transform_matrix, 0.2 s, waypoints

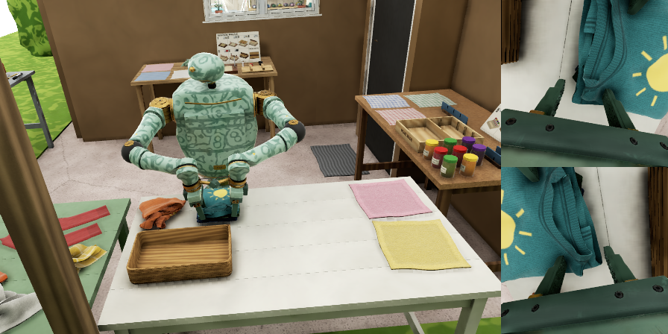R 540 -64 862, -10 17 -98, 99 0 -10, 60. L 539 60 863, -10 -16 -98, -100 0 10, 60. Base. Camera 1803 89 1736, -88 3 -48, 6 100 -5
right matrix: 0.017 0.995 -0.100 0.540 0.986 0.000 0.167 -0.064 0.166 -0.102 -0.981 0.862; gripper: 0.060
left matrix: 0.011 -0.995 -0.098 0.539 -0.987 0.005 -0.159 0.060 0.158 0.098 -0.983 0.863; gripper: 0.060
base: 0.000 0.000 0.000

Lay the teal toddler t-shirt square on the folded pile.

right matrix: 0.021 0.997 -0.072 0.553 0.987 -0.009 0.160 -0.065 0.159 -0.074 -0.985 0.863
left matrix: 0.010 -0.998 -0.068 0.553 -0.988 0.000 -0.154 0.061 0.153 0.069 -0.986 0.865
